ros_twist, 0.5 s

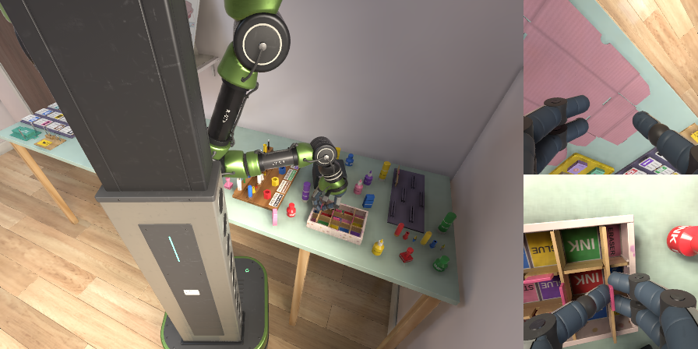R 79 -429 56, 6 16 -98, 40 90 17, 0, tips 0 -7 144, 12 6 146, -12 6 146. L 378 429 194, 17 22 -96, -28 94 17, 39, tips 0 29 145, 12 -27 146, -12 -27 146. Base. Camera -563 -229 792, 74 1 -67, 1 -100 -1

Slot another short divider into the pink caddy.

right_twist: {linear: {x: 0.000, y: -0.001, z: -0.016}, angular: {x: 0.00, y: 0.00, z: 0.00}}
right_gripper: {position: 0.000}
right_thumb: {thumb_x: 0.000, thumb_y: 0.000, thumb_z: 0.000}
right_index: {index_x: 0.000, index_y: 0.000, index_z: 0.000}
right_middle: {middle_x: 0.000, middle_y: 0.000, middle_z: 0.000}
left_twist: {linear: {x: 0.000, y: 0.000, z: 0.000}, angular: {x: 0.00, y: 0.00, z: 0.00}}
left_gripper: {position: 0.039}
left_thumb: {thumb_x: 0.000, thumb_y: 0.000, thumb_z: 0.000}
left_index: {index_x: 0.000, index_y: 0.000, index_z: 0.000}
left_middle: {middle_x: 0.000, middle_y: 0.000, middle_z: 0.000}
cmd_vel: {linear: {x: 0.000, y: 0.000}, angular: {z: 0.000}}
